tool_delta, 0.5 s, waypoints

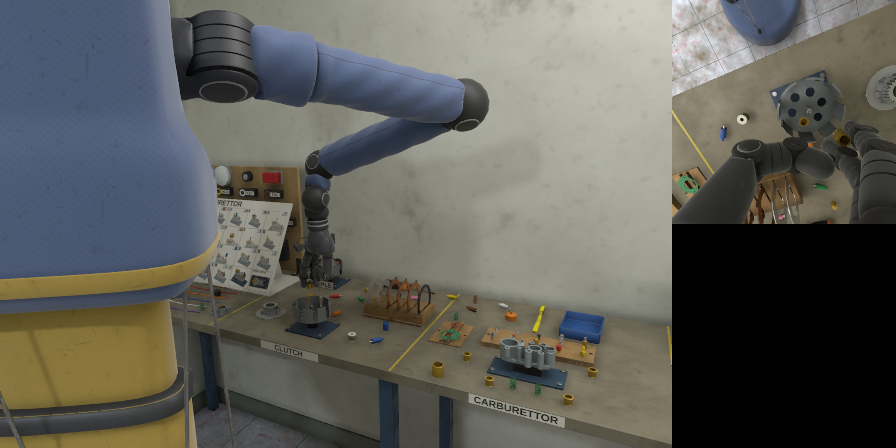R -58 494 1341, 4 100 1, -57 1 82, 22, tips 0 31 124, 15 88 178, -15 63 179. Base. Camera 632, -1 22 97, 100 4 0

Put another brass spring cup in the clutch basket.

R504493527501500500499t500500500i500485505m500514498 B500500500
